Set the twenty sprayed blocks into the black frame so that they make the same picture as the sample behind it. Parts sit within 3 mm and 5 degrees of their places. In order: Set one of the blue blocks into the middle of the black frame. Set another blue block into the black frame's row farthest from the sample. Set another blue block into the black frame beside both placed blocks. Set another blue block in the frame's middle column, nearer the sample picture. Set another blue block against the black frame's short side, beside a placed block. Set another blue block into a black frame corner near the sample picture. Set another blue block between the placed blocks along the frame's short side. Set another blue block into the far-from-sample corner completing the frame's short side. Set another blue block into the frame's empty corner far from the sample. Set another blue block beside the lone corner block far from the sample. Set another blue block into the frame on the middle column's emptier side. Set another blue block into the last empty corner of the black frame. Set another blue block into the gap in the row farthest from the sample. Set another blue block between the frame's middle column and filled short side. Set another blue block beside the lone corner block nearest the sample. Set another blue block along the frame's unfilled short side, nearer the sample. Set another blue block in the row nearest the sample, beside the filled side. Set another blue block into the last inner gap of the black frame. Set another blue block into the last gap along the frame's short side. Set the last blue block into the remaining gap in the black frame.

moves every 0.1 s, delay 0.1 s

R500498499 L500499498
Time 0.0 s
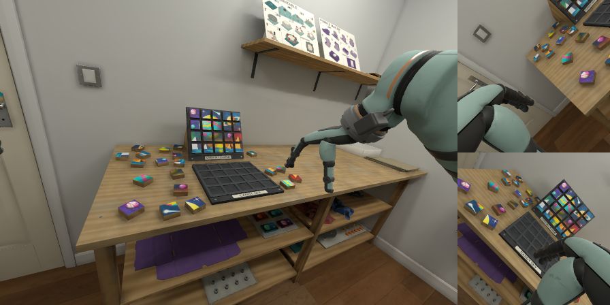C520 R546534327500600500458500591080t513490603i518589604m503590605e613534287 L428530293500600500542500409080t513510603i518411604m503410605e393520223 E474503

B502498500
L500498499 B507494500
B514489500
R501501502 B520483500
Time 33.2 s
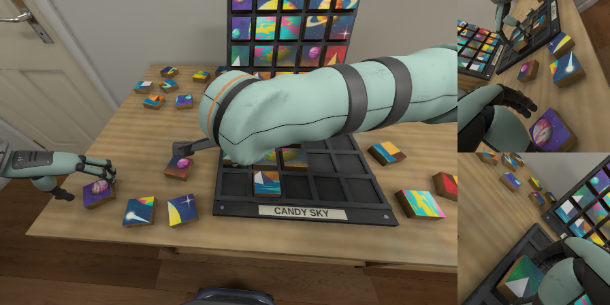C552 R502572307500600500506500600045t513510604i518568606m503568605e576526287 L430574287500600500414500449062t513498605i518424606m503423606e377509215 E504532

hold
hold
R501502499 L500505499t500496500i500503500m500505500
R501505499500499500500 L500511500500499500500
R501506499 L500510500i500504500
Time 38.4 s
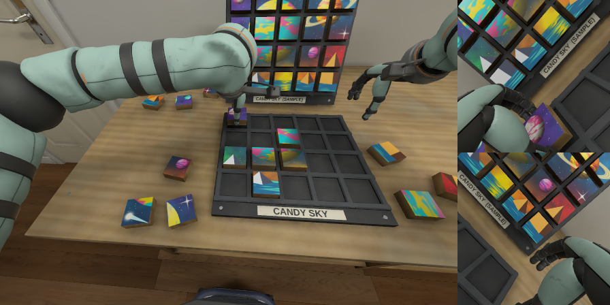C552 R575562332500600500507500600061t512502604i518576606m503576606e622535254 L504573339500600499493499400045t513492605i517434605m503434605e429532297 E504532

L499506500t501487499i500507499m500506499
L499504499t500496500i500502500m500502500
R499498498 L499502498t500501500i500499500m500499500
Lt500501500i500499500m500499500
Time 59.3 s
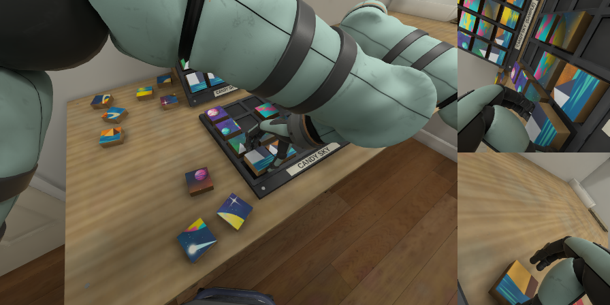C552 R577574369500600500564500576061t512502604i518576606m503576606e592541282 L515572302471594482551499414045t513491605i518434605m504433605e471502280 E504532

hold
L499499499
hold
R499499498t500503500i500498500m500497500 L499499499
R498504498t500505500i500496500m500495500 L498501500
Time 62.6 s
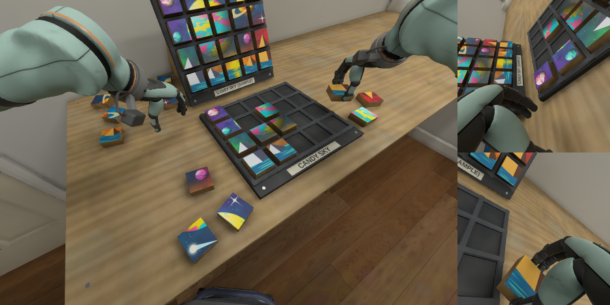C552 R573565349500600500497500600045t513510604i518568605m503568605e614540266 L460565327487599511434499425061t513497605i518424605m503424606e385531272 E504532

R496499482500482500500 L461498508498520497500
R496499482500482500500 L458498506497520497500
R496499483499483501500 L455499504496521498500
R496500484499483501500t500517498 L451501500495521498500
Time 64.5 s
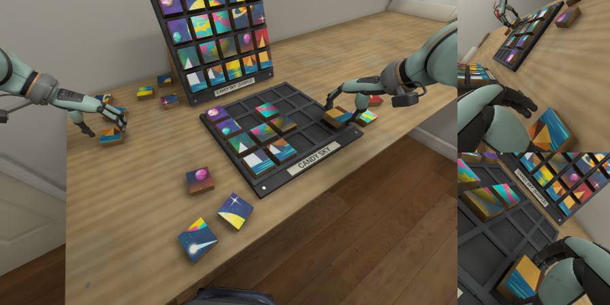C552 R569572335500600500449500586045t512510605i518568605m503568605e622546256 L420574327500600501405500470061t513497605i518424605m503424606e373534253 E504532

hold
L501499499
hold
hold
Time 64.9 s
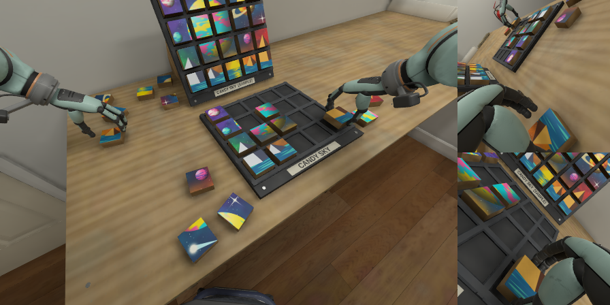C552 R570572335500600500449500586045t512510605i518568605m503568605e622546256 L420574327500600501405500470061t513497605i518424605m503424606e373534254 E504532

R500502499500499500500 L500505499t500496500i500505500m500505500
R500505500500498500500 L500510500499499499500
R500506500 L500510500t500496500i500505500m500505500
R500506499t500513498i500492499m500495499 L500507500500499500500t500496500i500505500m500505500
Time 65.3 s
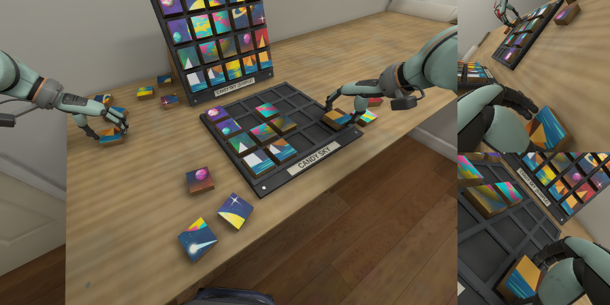C552 R570575335500600500448500585045t512510605i518568605m503568605e622547256 L420578327501600499405500469053t513494605i518429605m503429606e373536254 E504532

R500504499t500505500i500497500m500498500 L500503499t500496500i500505500m500505500
R501501499t500499500i500501500m500501500 Lt500496500i500505500m500506500
Rt500499500i500502500m500501500 Lt500499500i500501500m500501499
Rt500499500i500502500m500502500 L500499499t500493500i500504500m500502499
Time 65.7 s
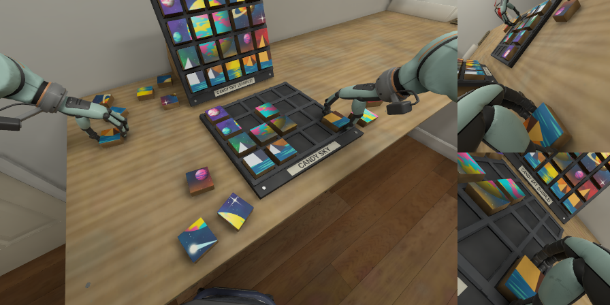C552 R570576335500600500448500585049t512508605i518570605m503569605e622548256 L420579327500600500405500469047t513492605i518432606m503432605e373536254 E504532

Rt500499500i500502500m500502500 Lt500486499i500507499m500503499
R500497499t500499500 Lt501482498i499510499m500505499
R500494499
R500490499 Lt501483498i500511499m500508499
R500485499 L500495499
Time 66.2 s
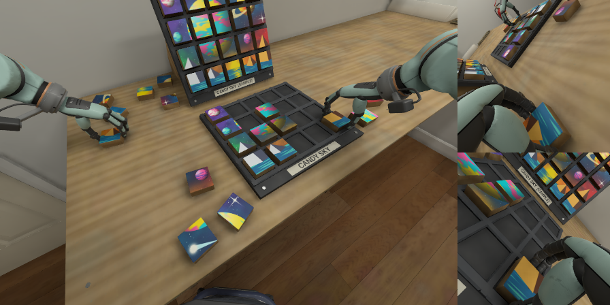C552 R570574335500600500448500585051t512507605i518571605m503571605e622547256 L420579327500600500405500469045t513490605i518433606m503433605e373536254 E504532

R500482499t501500500 L501489499i500512498
R501481499 L504481498
R503483499t500497500i500503500m501503500 L508476498
R507487500500502500500t500495500i500505500m501506500e498499503 L520475499500499500500e505495510
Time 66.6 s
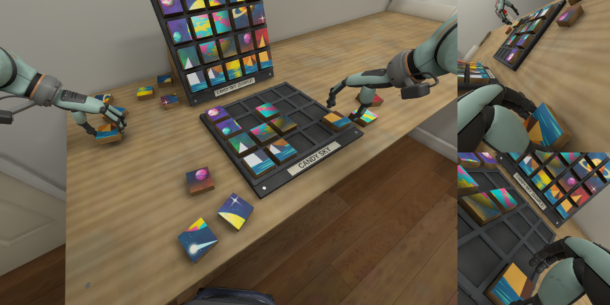C552 R570568335500600500448500585051t513507605i518571605m503571605e622544256 L421574327500600500405500469045t513491605i518434605m503433606e373535254 E504532

R511490502500505500500e499496501 L533477499500498500500
R516494503500507500500i500503500m500503500 L546482499500498500500
R518496504500507500500 L556488499500498500500
R520498504500508500500 L563493499500497500500
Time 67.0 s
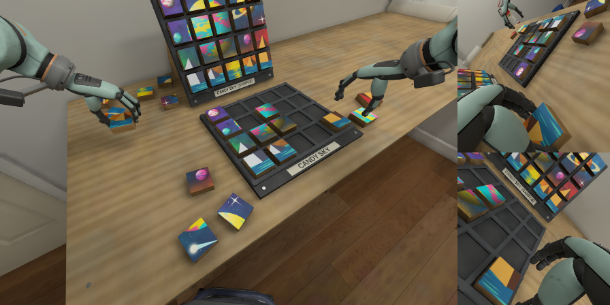C552 R576565337500600500456500590061t512503605i518576605m504576605e622542256 L441566327500600499406499466045t513491605i518434605m503433606e378534263 E504532

R522498505500509500500 L566497498501497499500
R522497505501509500500 L568498498501497499500
R522497504501509500500 L567499498500497500500
R521497504500509500500 L567498498500497499500
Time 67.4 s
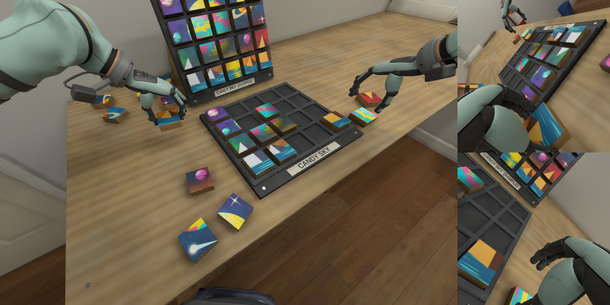C552 R586564340500600500468500595061t512502605i518576605m504576605e623541253 L471565327499600499408499461045t513491605i518434605m503433606e390536279 E504532

R521497505500509500500 L568498498501497499500
R521497505500509499500 L567499499501496499500
R521497504500509499500 L567499499500496499500e553495527
R521497504500509500500 L567499499500497499500
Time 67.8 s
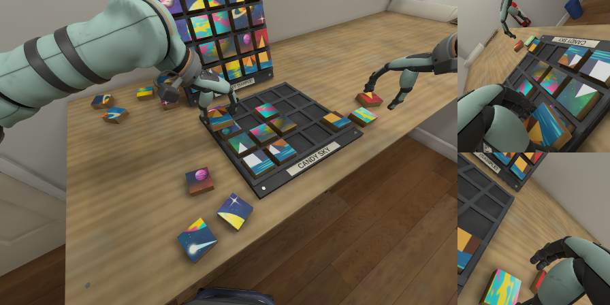C552 R595564342500600499482500598061t512502605i518576605m504576605e623540252 L501565327500600499410499456045t513491605i518434605m503433606e412534292 E504532

R521497504501509500500 L566499498501497500500
R520497505501509500500 L566499498501497500500
R520496505500509500500 L566499499501497499500
R519496504500508499500 L563501500501497499500
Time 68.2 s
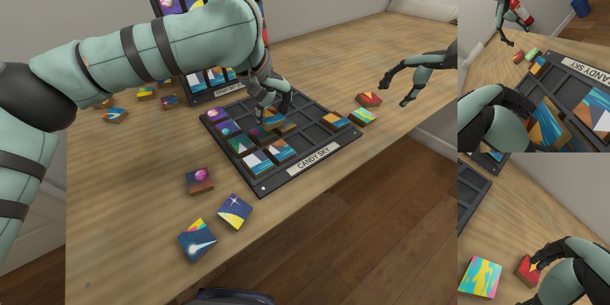C552 R604563345499600500494500600061t512502605i518576605m504576605e623540252 L527565327499600499412499453045t513491605i518434605m503433606e432532298 E504532

R518497504500508499500 L558503499501497499500
R514497503500507500500 L548507499501497499500
R510497502501505500500 L536509499
R506498501501503499500 L522511499
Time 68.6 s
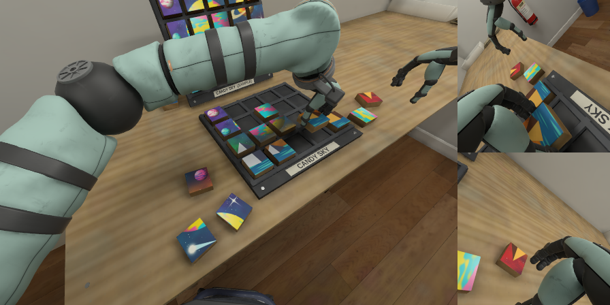C552 R612563347499600500506500600061t512502605i518576605m504576605e622539253 L552568327499600499414499449045t513491605i518434605m503433606e461533296 E504532

R502498500 L510511500501499499500
L503509500
L499505500
L498502499500500499500
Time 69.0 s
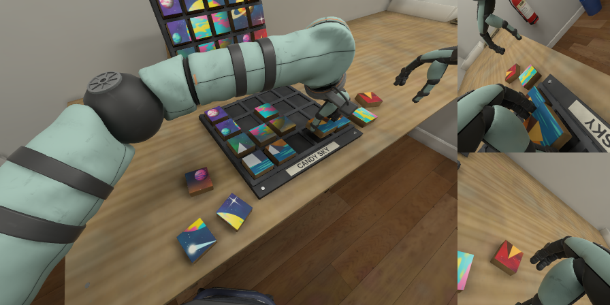C552 R613563347500600500507500600061t512502605i518576605m504576605e622539253 L556572327500600500414500449045t513491605i518434605m503433606e464535295 E504532

hold
hold
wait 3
R498497499 L497498499
hold
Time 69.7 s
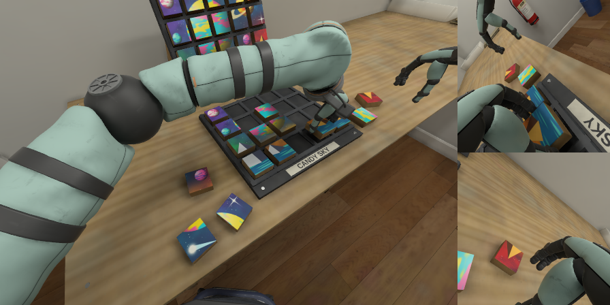C552 R613563347500600500507500600061t512502605i518576605m504576605e622539253 L555573327500600500414500449045t513491605i518434605m503433606e464536295 E504532

R498498499
hold
hold
L499502499
L499505500
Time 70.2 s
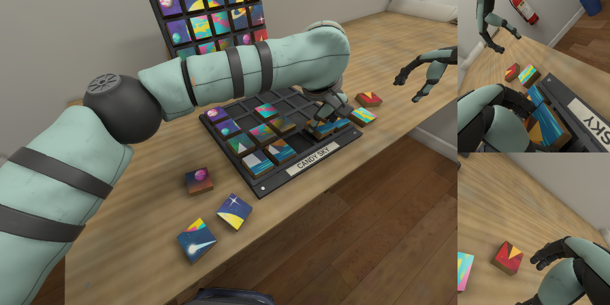C552 R613563347500600500507500600061t512502605i518576605m504576605e622539253 L555573327500600500414500449045t513491605i518434605m503433606e464536295 E504532

L499506500
L499506499t500487498i499508499m500504499
L499504499t500495500i500503500m500502500
L499504499t500501500i500499500m500499500
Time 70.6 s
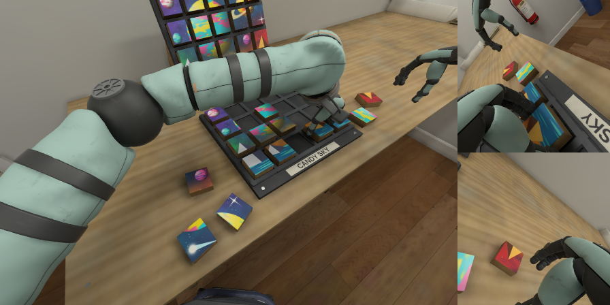C552 R613563347500600500507500600061t512502605i518576605m504576605e623539254 L555576327501600500414501449045t513492605i518434605m503433605e464537296 E504532

Li500499500m500498500
Lt500501500i500498500m500497500
Lt500501500i500498500
L499501500m500496501
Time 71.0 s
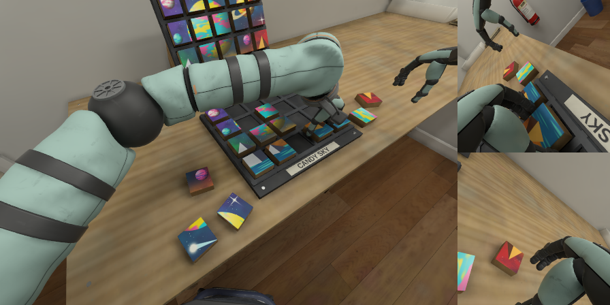C552 R613563348500600500507500600061t512502605i518576605m504576605e623540254 L555576328501600501414502449049t513494605i518432605m503433605e464538296 E504532

L499498500m500495501
R499498499 L499493499i500499500
L499486499m500494501
L499481499t500499500
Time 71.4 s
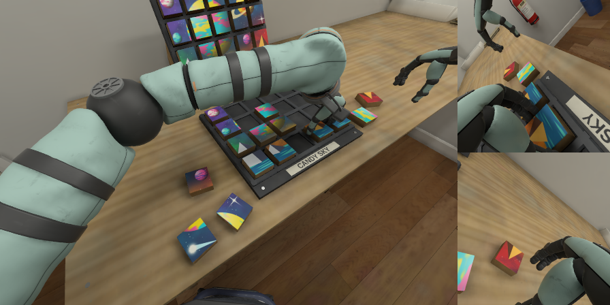C552 R613563347500600500507500600061t512502605i518576605m504576605e622539253 L555573327500600500414500449052t513495605i518430605m503429606e464536295 E504532

L495480499t500498500i500499500m500499500
L490482500500501500500t500502500i500495500m500497500
L479487503501502501500t500504500i500493500m500496499
L468491506502502501500i500495500e474495506
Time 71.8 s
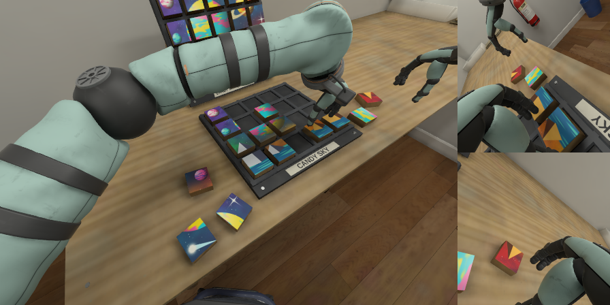C552 R613563347500600500507500600061t512502605i518576605m504576605e622539254 L551566328500600501413500450057t513495605i518426606m503425606e460533296 E504532

L455494510502503501500
L444497512503504502500
L438499514503504502500
L435499515503505502500
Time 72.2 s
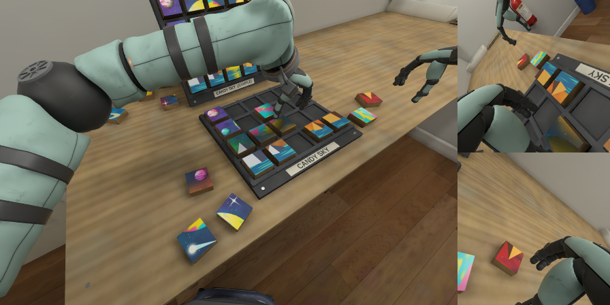C552 R613563347500600500507500600061t512502605i518576605m504576605e623539253 L528565334498600506411501455061t513498605i518424606m503424605e439533298 E504532

L433499515503505502500
L433499515503505502500
L434499515503505503500
L433499515503504503500
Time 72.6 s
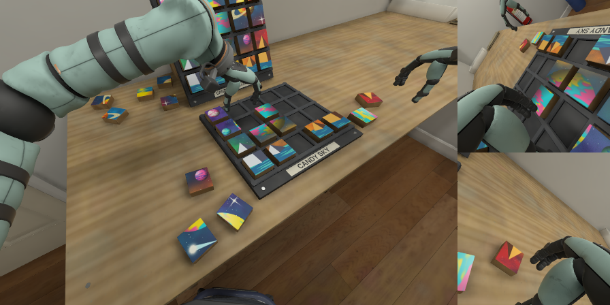C552 R613563347500600500507500600061t512502605i518576605m504576605e623539253 L499565341496599511408501462061t513498605i518424606m503424605e416537294 E504532

L433499515504504502500
L433498515504505502500
L433499515503505502500
L434499515503505502500
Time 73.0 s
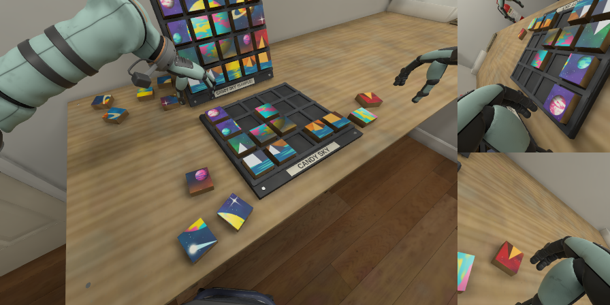C552 R613563347500600500507500600061t512502605i518576605m504576605e623539253 L470565349495598517405500469061t513498605i518424606m503424605e399540286 E504532

L434499515504504502500e477502483
L434499515504504501500
L434499515504505501500
L435499515504505502500
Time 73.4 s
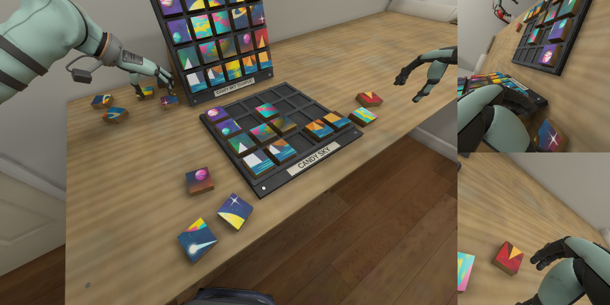C552 R613562347500600500507500600061t512502605i518576605m504576605e623539253 L441565356495597524403501476061t513498605i518424606m503424605e390541278 E504532

L435499515504504502500
L435499514504504502500
L438501514504504502500
L442504514504504501500
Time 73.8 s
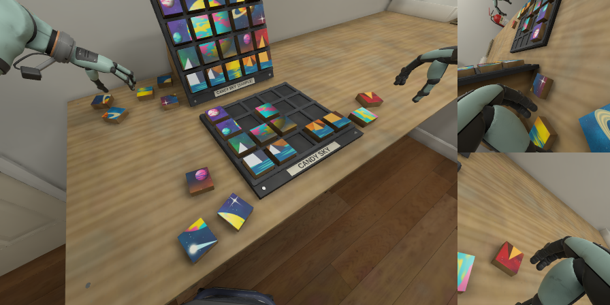C552 R613562347500600500507500600061t512502605i518576605m504576605e623539253 L415565362495596529402501482061t513498605i518424606m503424605e388542277 E504532

L453508511503503501500
L465511507502502502500
L479514503502501502500
L490514501
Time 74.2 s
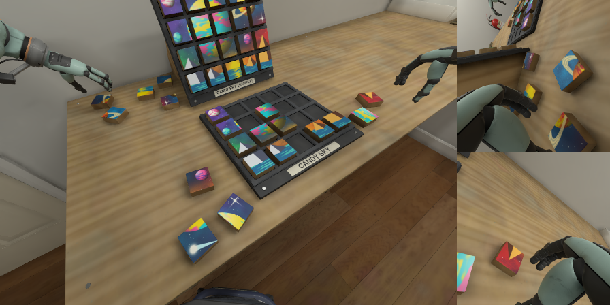C552 R613563347500600500507500600061t512502605i518576605m504576605e623539253 L396570367496594533401501486061t513498605i518424606m503424605e396541283 E504532

L497511500
L501506498500500501500
L502502497
L501500497
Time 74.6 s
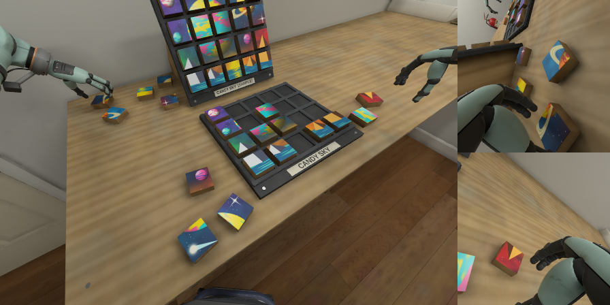C552 R613562347500600500507500600061t512502605i518576605m504576605e623539253 L394574367496594534401500487061t513498605i518424606m503424605e397543285 E504532

hold
hold
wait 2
L502505497t500496500i500504500m500505500
L502511497500501500500
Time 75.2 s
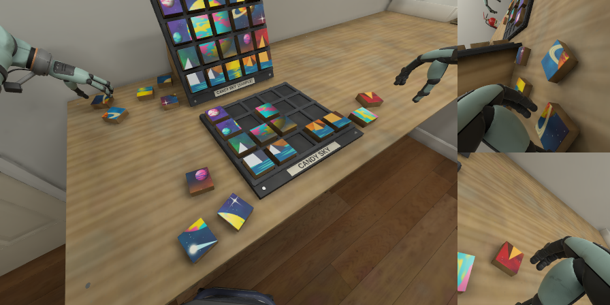C552 R613563347500600500507500600061t512502605i518576605m504576605e623539253 L394576368495594534401500487060t513497605i518425606m503425605e397543285 E504532

L501510497t500496500i500504500m500505500
L501506497t500496500i500504500m500505500
L501503497t500496500i500504500m500505500
Lt499496500i500504500m500505500
